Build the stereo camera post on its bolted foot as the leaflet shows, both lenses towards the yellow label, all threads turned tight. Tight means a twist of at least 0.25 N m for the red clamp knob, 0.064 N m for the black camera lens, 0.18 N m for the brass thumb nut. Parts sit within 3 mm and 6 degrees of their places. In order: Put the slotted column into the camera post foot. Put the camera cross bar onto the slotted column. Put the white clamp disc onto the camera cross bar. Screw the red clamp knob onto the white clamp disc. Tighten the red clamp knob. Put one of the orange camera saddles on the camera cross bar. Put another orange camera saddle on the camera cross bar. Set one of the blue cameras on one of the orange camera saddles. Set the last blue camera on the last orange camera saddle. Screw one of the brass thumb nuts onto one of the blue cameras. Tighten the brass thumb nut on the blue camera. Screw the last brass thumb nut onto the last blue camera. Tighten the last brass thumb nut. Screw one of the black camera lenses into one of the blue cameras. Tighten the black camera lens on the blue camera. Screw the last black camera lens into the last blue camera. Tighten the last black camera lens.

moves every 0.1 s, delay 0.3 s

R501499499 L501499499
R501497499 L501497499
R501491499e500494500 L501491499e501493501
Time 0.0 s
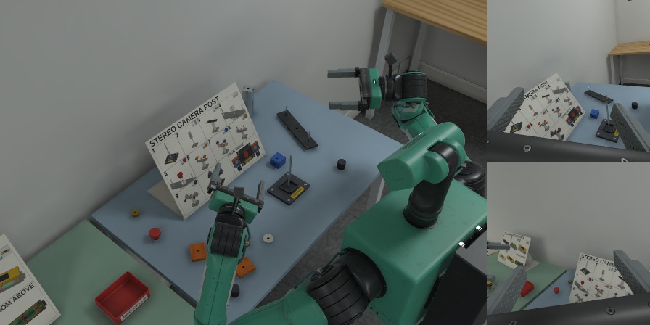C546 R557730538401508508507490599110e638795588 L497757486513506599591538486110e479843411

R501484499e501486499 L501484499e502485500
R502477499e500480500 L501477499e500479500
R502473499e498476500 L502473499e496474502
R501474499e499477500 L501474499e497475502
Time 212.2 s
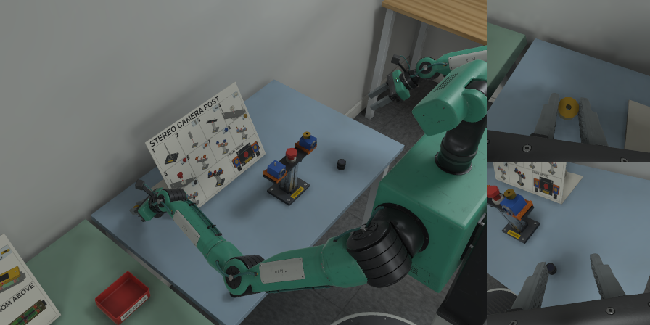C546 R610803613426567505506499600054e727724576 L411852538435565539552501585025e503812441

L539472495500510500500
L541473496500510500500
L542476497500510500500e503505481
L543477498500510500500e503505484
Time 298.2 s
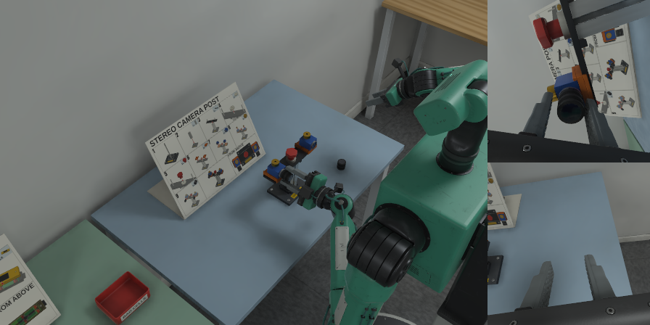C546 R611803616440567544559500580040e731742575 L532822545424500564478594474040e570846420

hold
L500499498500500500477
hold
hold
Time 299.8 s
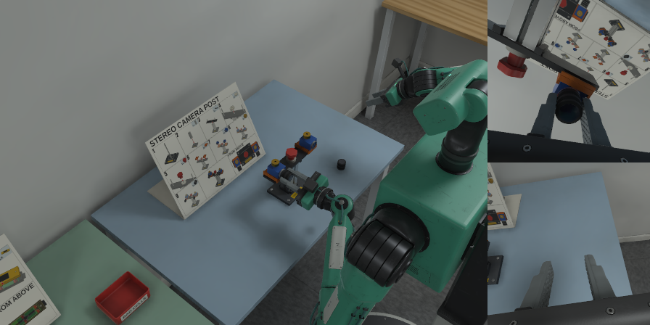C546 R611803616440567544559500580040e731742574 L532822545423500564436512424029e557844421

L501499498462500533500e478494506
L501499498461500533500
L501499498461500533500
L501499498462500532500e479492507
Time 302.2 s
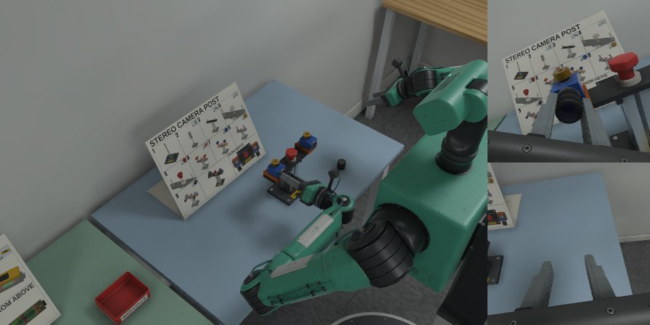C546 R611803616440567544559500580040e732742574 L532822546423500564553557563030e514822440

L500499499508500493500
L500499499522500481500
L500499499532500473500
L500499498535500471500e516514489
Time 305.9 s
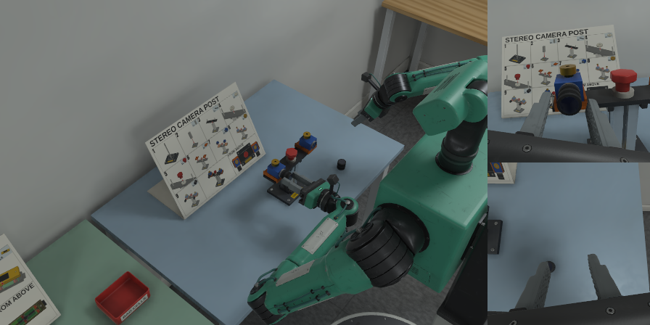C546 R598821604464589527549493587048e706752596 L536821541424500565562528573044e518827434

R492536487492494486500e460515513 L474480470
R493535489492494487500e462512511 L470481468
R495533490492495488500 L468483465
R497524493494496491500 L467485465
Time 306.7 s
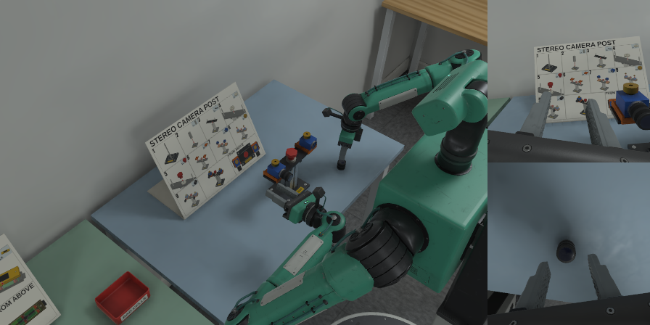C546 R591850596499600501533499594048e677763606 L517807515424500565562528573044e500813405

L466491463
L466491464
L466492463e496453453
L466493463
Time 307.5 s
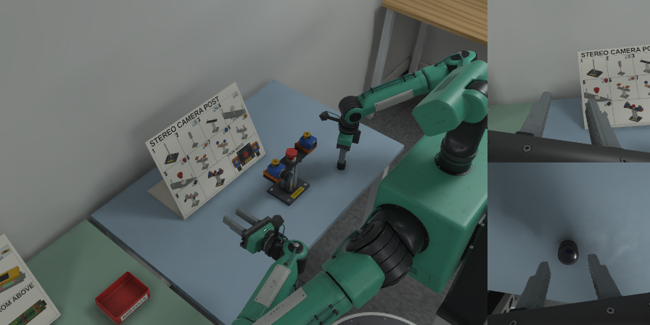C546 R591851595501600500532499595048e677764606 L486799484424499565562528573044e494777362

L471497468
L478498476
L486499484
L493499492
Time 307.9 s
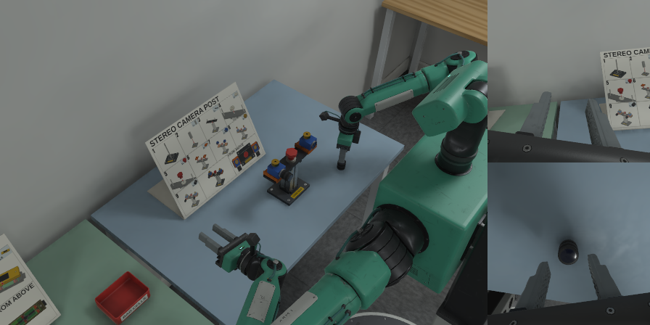C546 R591851595501600500532499595048e677764606 L471797468424499565562528573044e500758348

hold
L501499499
hold
hold
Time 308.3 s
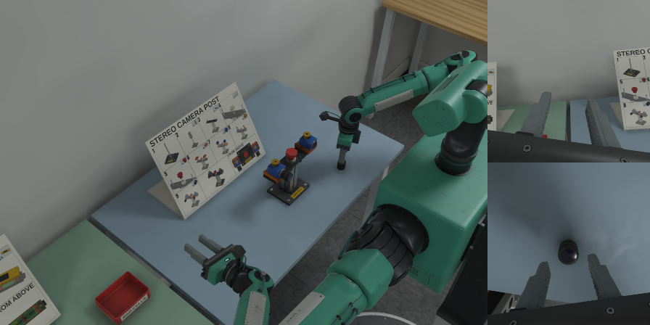C546 R591851595501600500532499595048e677764606 L465797462424499565562528573044e502753345

hold
R501500500 L501499500
R501500501
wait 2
L502499500
hold
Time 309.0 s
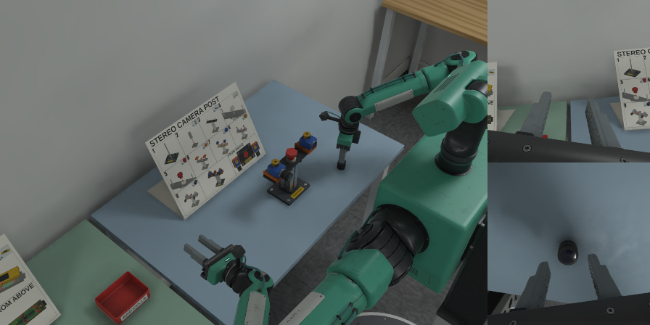C546 R591851595501600500532499595048e677764606 L466797462424499565562528573044e502753345

R501502499
R501506499
R501512499
R501517499
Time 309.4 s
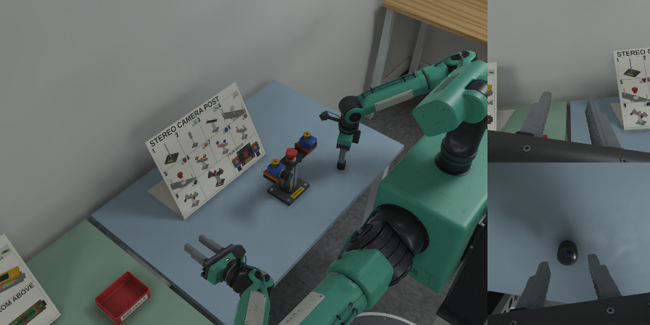C546 R591851595501600500533499595048e677764606 L466797463424499565562528573044e502754345

R501519499
R501517499
R500513499
R501508499
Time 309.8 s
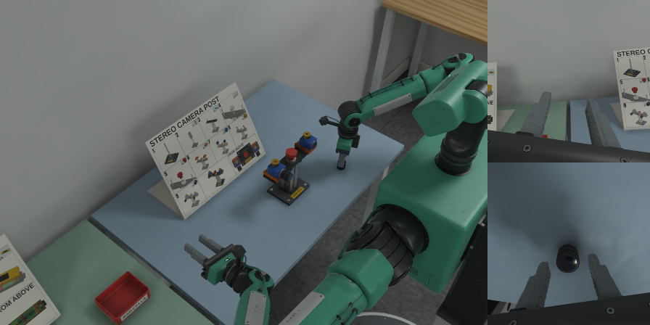C546 R591858595501600500533499595048e675767605 L466797463424499565562528573044e502754345

R501503500
hold
hold
R501500499500500500460
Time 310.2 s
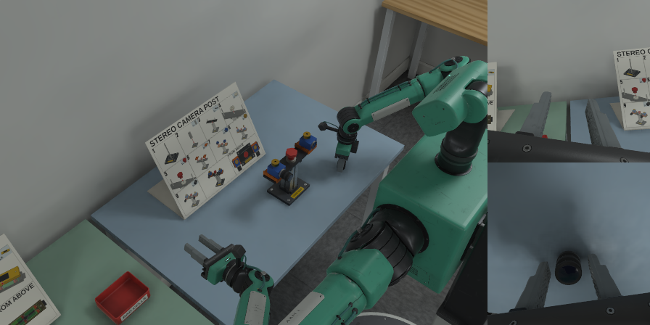C546 R591863595501600501532499595048e674769605 L466797463424499565562528573044e502754345

R501500499500500500460
R501499499500500500460
R501499500500500500490
R501499500500500500490
R500499500500500500490
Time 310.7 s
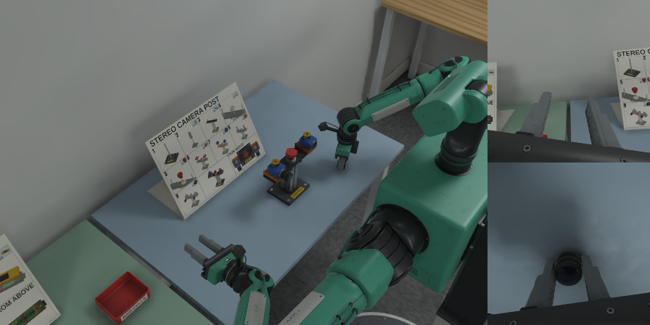C546 R591863595501600501532499595029e674769605 L466797463424499565562528573044e502754345

hold
hold
R501499499
hold
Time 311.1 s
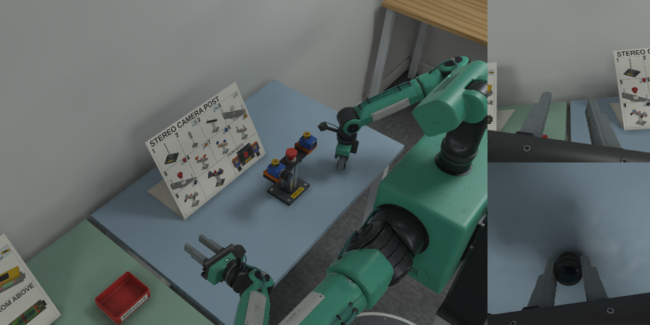C546 R591863595501600500532499595029e674769605 L466797463424499565562528573044e502754345

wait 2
R501495500
R501491500
R500486500502501503500
R498482499505502505500
R496480498507502509500
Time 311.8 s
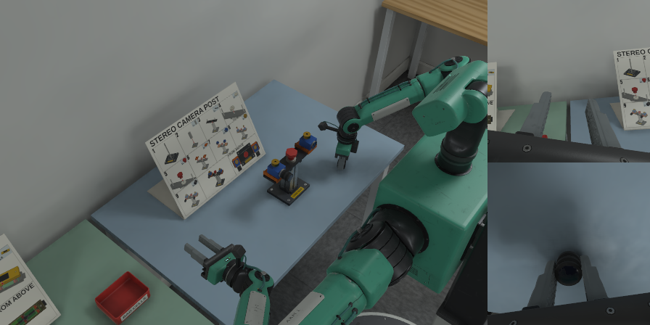C546 R591861595501600500532499595029e674768605 L466797463424499565562528573044e502754345

R495481498509503512500
R495483498510504513500
R494483497510504514500
R493483496510504514500
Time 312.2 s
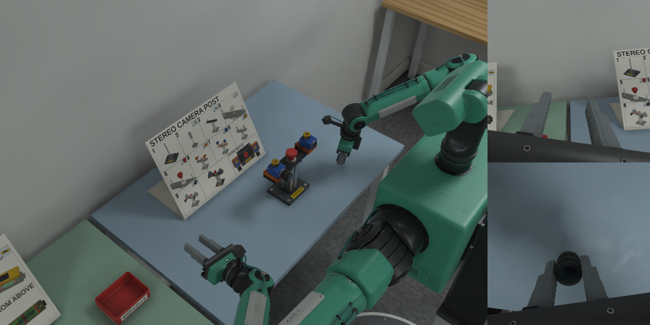C546 R589853595489599511536494593029e680765605 L466797463424499565562528573044e502754345

R493483495510504514500
R492483494510504515500
R492483494510504515500
R492484493510503515500
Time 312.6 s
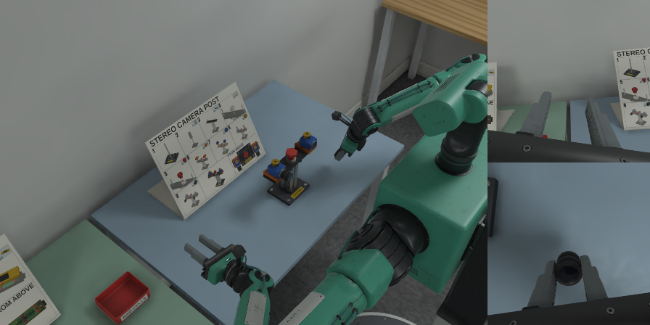C546 R586846593470591527544488589029e686765603 L466797463424499565562528573044e502754345

R491484492510503515500
R491484492510503515500
R490485491509503516500
R491485490509503516500e497511499
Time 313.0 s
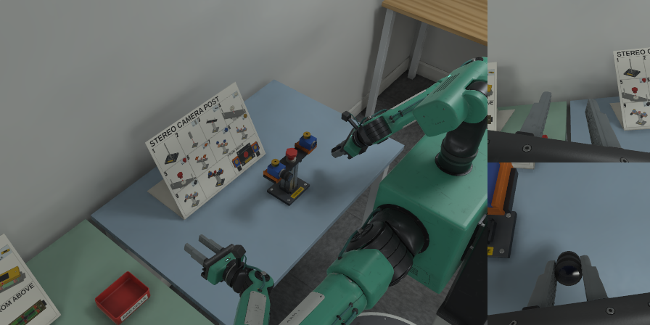C546 R581839590452577542551486585029e689768601 L466797463424499565562528573044e502754345

R491485490509502516500
R491486490509502516500
R491487489509502516500
R490487489509502516500
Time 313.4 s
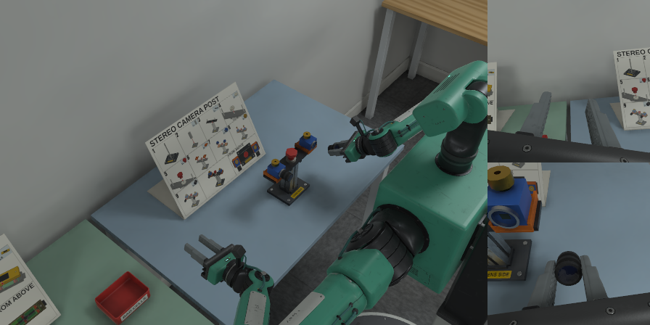C546 R577833586438557554558487581029e688773600 L466797463424499565562528573044e502754345

R490487488509502516500
R491488488509501516500
R491490487508501516500
R492491487508501516500
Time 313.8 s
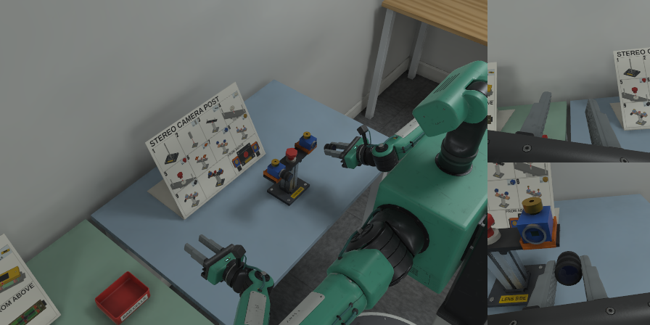C546 R572827581429533562563491577029e684782598 L466797463424499565562528573044e502754345

R493492488508500515500
R495494490506500511500e488513496
R497496493503500507500
R499498497502500504500
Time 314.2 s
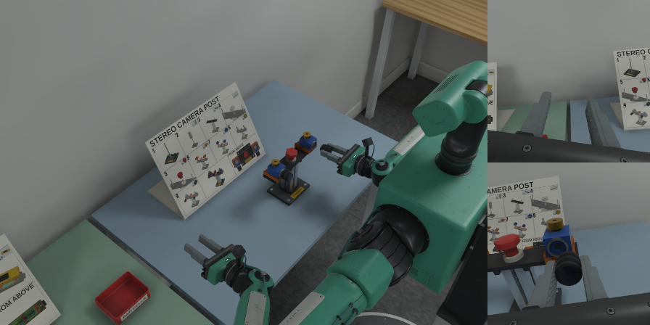C546 R568823576424508565565497576029e679792595 L466797463424499565562528573044e502754345

R500499499
R501499499
hold
R501499500
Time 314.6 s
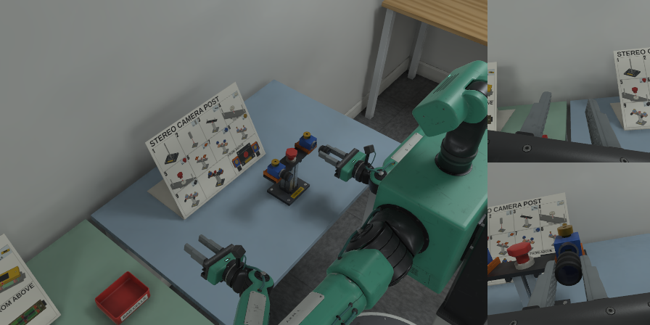C546 R567822574424500565565498576029e677794595 L466797463424499565562528573044e502754345

R498499502
R495499505
R493499507
R492499508
R494499506
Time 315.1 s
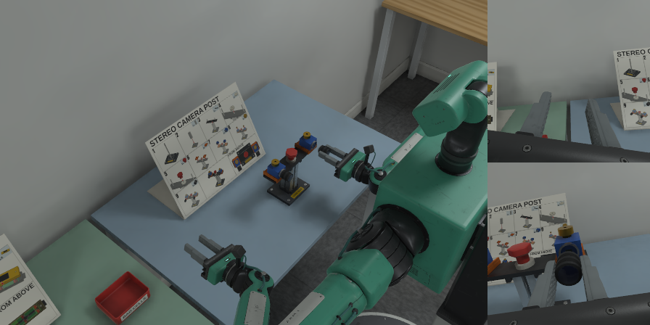C546 R566822575424500565565498576029e676794595 L466797462424499565562528573044e502754345

R496499504
R498499503
hold
R500499501
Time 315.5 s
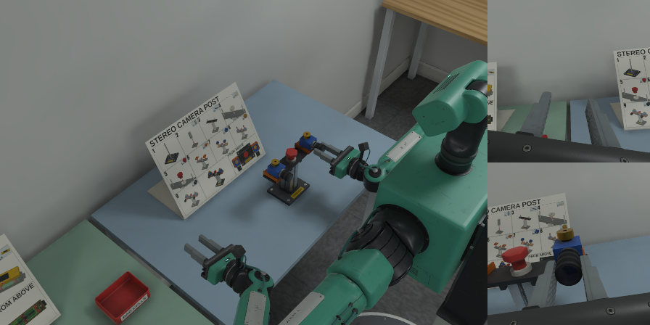C546 R563822578424500565565498576029e675794595 L466797463424499565562528573044e502754345

hold
hold
R500499501483500515500
R500499501466500529500e506507495
R500499501461500533500
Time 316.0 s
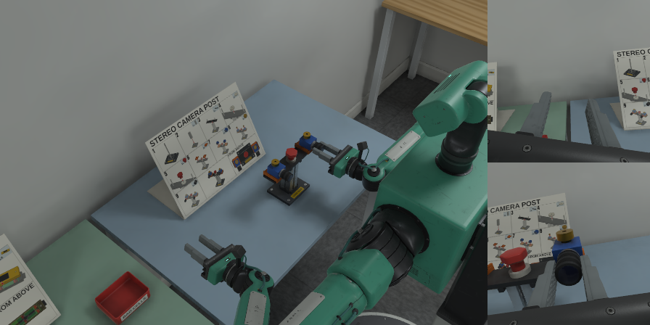C546 R562822578424500565565498576029e674794595 L466797462424499565562528573044e502754345

R500499501460500534500
R500499501459500534500e507508493
R500499501460500533500
R500499501460500534500
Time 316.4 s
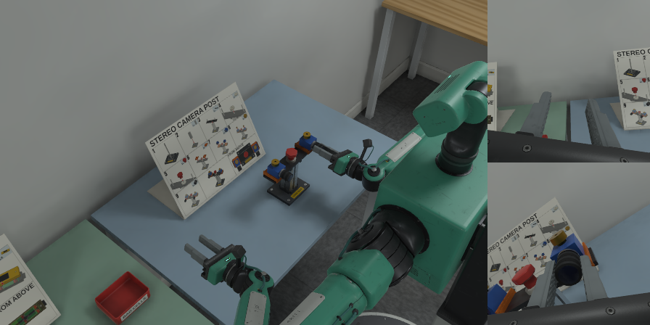C546 R562822578424500565553558562029e678798592 L466797462424499565562528573044e502754345

R500499501459500534500e507508492
R500499501459500534500
R501499501460500534500e507507492
R501499501460500534500
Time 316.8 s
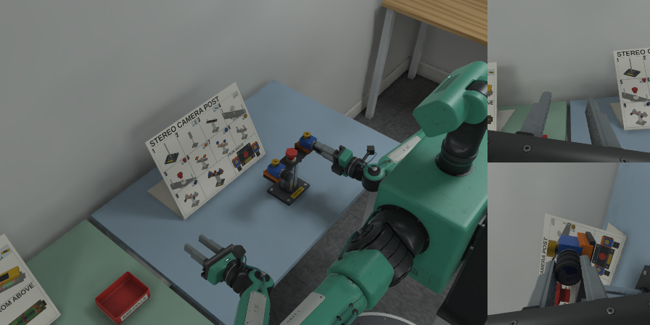C546 R562822578424500565510599512029e681801589 L466797462424499565562528573044e502754345

R501499501460500533500
R501499501460500534500e507509491 L501499500
R501499501460500534500
R501499501460500534500
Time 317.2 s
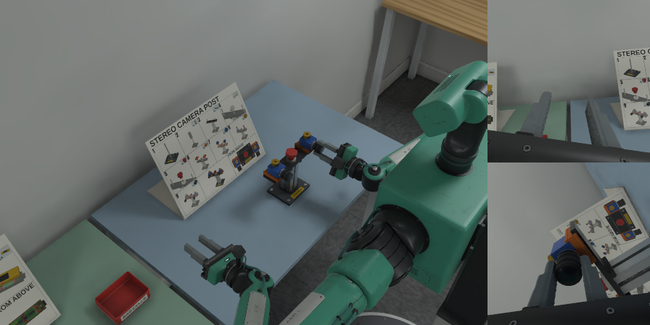C546 R562822578424500565461580454029e685805584 L466797462424499565562528573044e502754345

R501499501460500534500e507509489
R501499502460500533500
R501499502460500534500e507509488
R501499502460500534500
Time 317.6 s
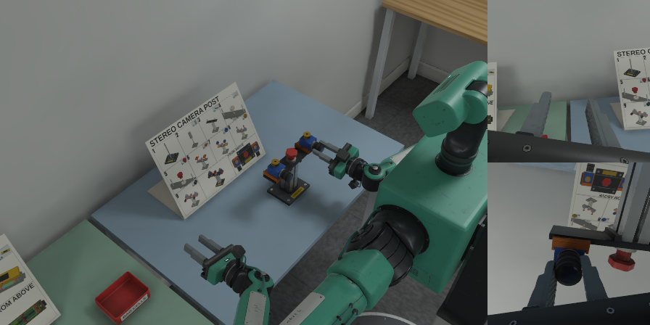C546 R562822578424500565436513424029e688810579 L466797462424499565562528573044e502754345

R501499502460500533500e506510486
R501499502460500534500
R502499501463500532500e506510486
R503499501477500519500
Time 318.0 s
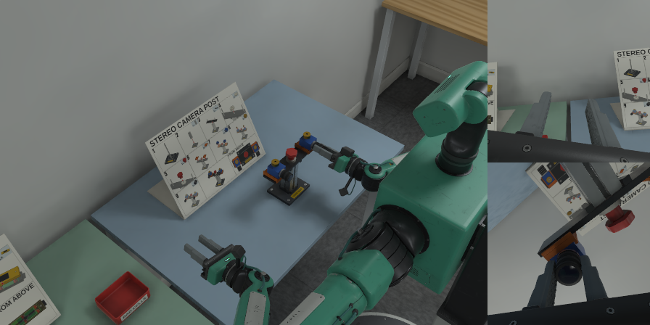C546 R562822578424500565449438440029e691814573 L466797462424499565562528573044e502754345

R504499500492500507500
R504499499
hold
hold
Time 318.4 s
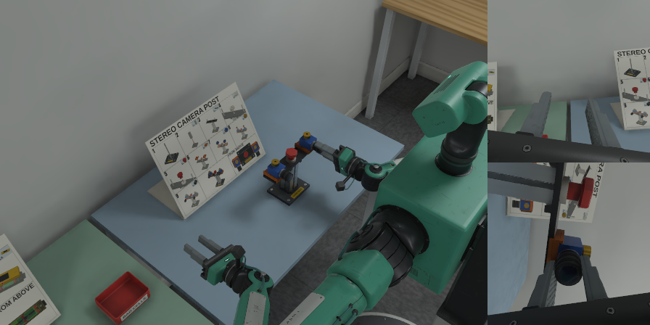C546 R562822578424500564479405476029e693817569 L465797462424499565562528573044e502754345

R504499499500501500511
hold
hold
hold
R500500500510500492500
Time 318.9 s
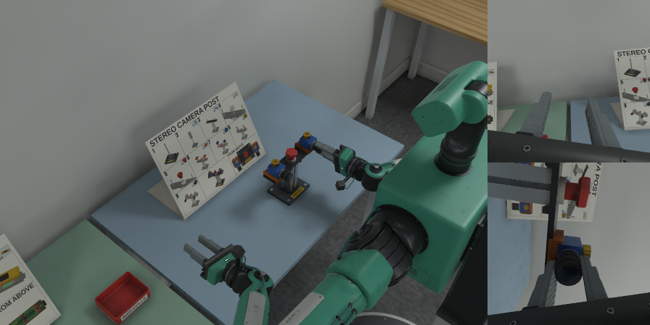C546 R562822578424500565479405477040e693817569 L465797462424499565562528573044e502754345

R500500500526500478500e495492512
R501499500537500468500
R501499500540500466500e493488517
R500499500540499466500
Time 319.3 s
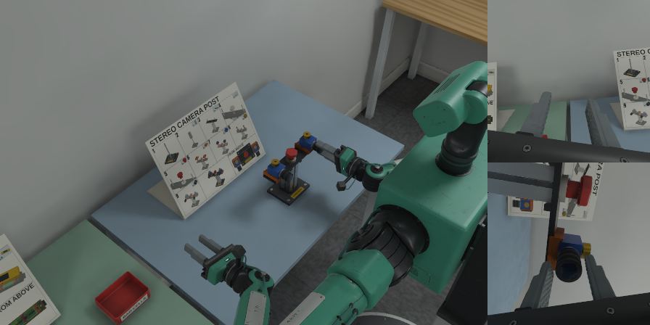C546 R563822578424500565470411466040e692816571 L466797463424499565562528573044e502754345

R500499500540500466500e492489515
R501499499541500466500
R501499499541500465500e492489514
R500500500540500466500
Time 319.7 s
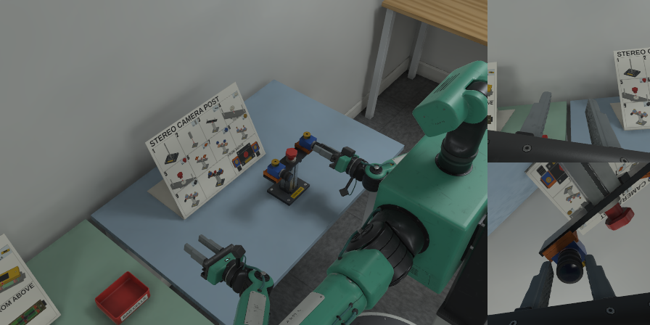C546 R562822578424500565438470427040e689811578 L466797463424499565562528573044e502754345

R500499500540500466500
R501499500540500466500e491490512
R501499500540500466500
R500499500540500466500
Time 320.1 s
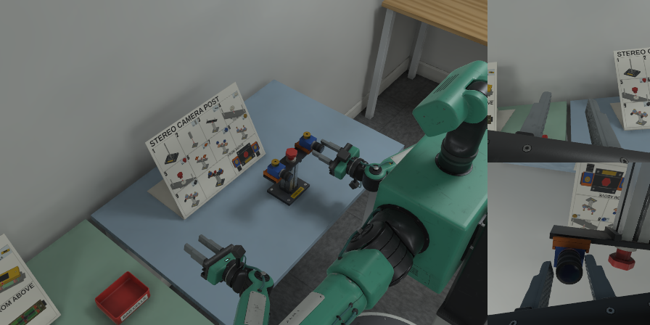C546 R562822578424500565444549434040e686807583 L466797463424499565562528573044e502754345

R500499499541500466500e491491510
R501499499541500466500
R501499500540500466500
R501500500540500466500e491490510
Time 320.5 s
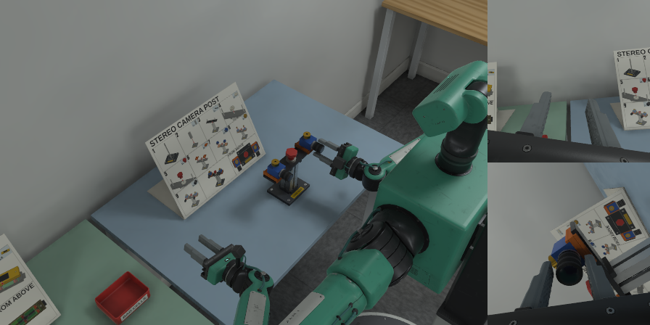C546 R562822578424501565485597481040e682802588 L466797463424499565562528573044e502754345

R500499500540500466500
R500499500541500466500
R501499500541500466500e491491508
R501499500541500466500
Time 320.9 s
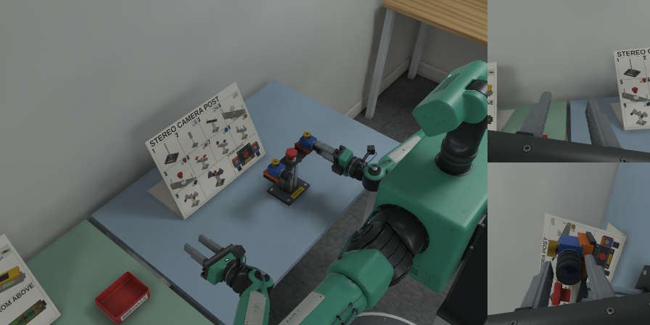C546 R562822578424500565535584541040e679798591 L466797462424499565562528573044e502754345

R500500500541500465500
R501500500540500466500e489490508
R501499499540500466500
R500499499540500466500
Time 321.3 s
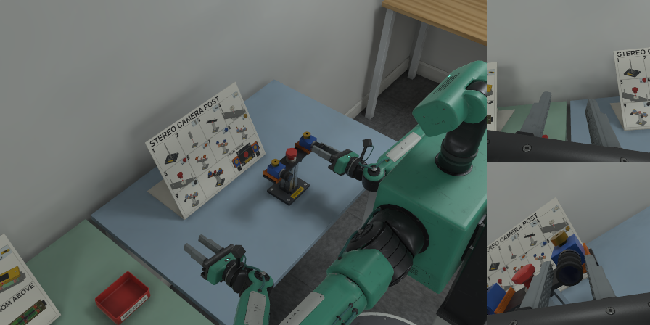C546 R562822578424500565564519575040e675795595 L466797463424499565562528573044e502754345

R500500500541499466500e489488508
R501499500541499466500
R501499500540500466500
R501499499532500472500
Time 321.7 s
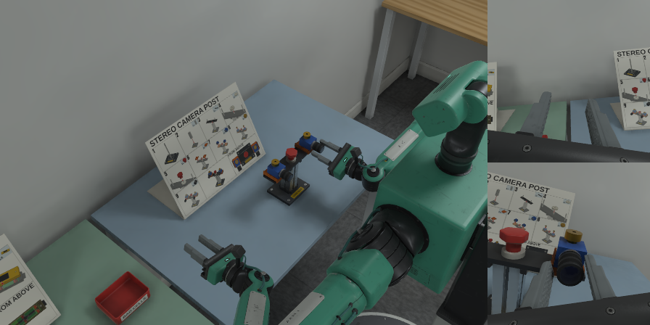C546 R562822578424500565552441562040e670790598 L466797463424499565562528573044e502754345

R500499499519500484500
R501499500508500493500e494496502
R501499500
hold
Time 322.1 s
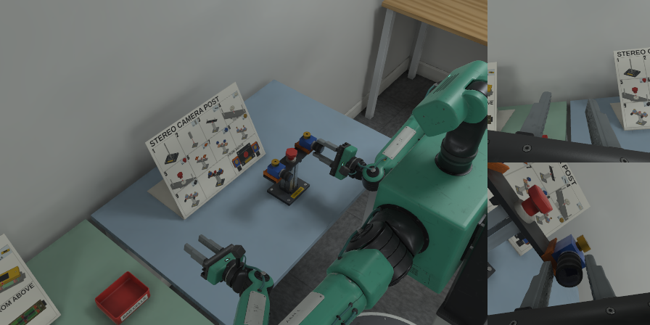C546 R562822578424501565516403519040e667787600 L466797463424499565562528573044e502754345

hold
R501499500500500501477
hold
hold
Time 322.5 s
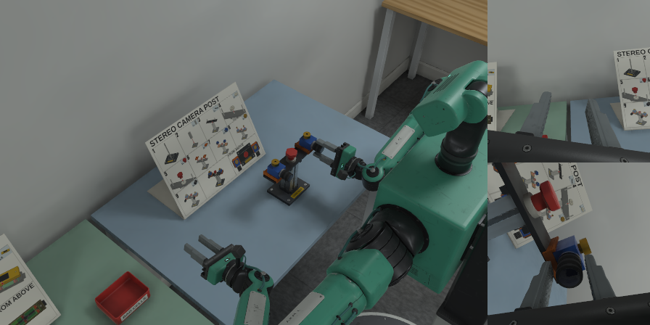C546 R562822578424501565512402516040e666786601 L466797463424499565562528573044e502754345

hold
R501500500491500508500
R501500500474500522500
R501500500463500531500
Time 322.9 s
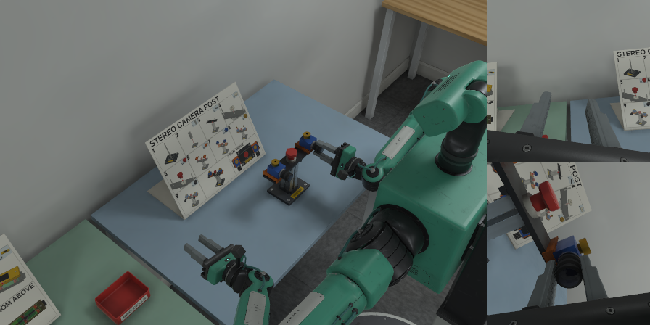C546 R562822578424500565513402515029e666786600 L466797462424499565562528573044e502754345

R501500500459500534500e509510494
R501500500458500534500
R501501500458500535500
R501501500458500535500e509509493
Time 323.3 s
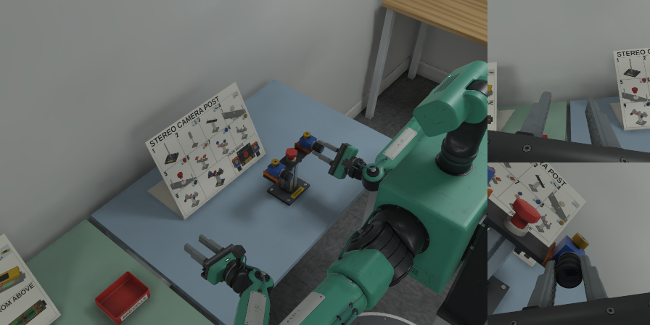C546 R562822578424500565548433557029e670790598 L466797462424499565562528573044e502754345

R501501499458500534500
R500501499458500534500
R500501499458500534500e508510493
R500501498458500534500
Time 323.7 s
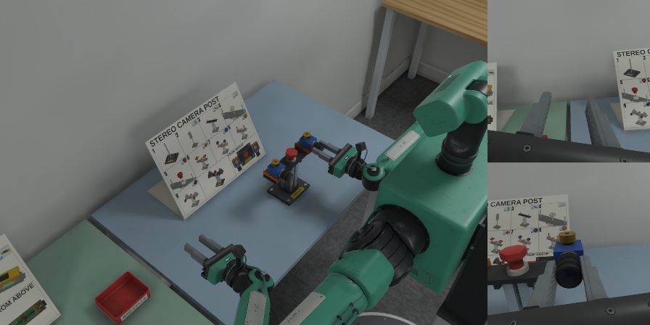C546 R562822578424500565565509576029e675794595 L466797463424499565562528573044e502754345

R500501498458499535500e507509492
R499501498458499535500
R499500498458499534500
R499500498458499535500e507509491
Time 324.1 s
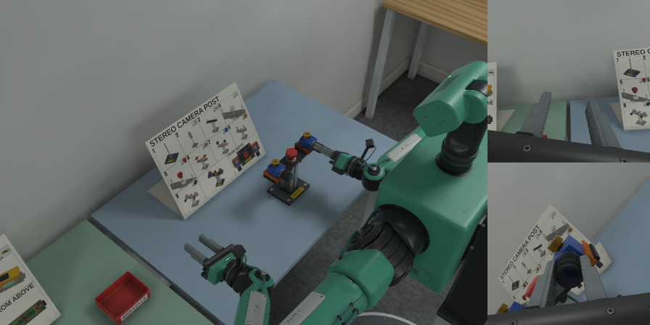C546 R562822579424500565539580546029e679798591 L466797463424499565562528573044e502754345

R499499497459499535500
R499499497459499535500e506509491
R499498497458499535500
R499498498459499535500
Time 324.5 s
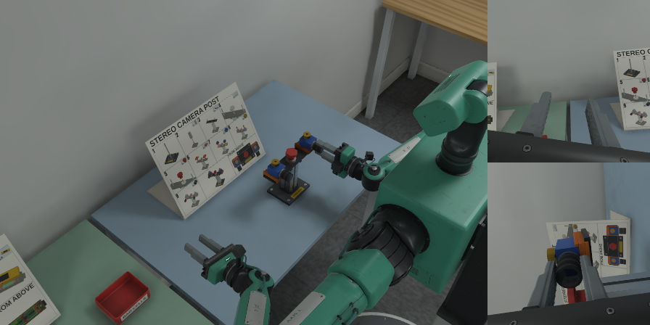C546 R562822579424500565489599487029e683803587 L466797463424499565562528573044e502754345

R499498498459500536500e506510490
R500497498459500535500
R500497499458499536500
R500497499459500536500e507510488 L501499499
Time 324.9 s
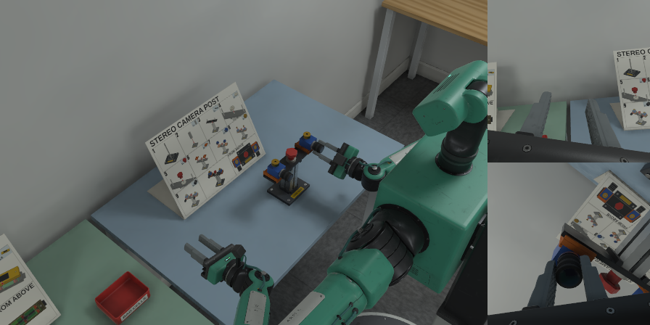C546 R562823578424501565446555437029e686807583 L466797463424499565562528573044e502754345

R501496499460500535500
R501496500460500535500e506510487
R501497500460500535500e506511486
R502497501459500535500
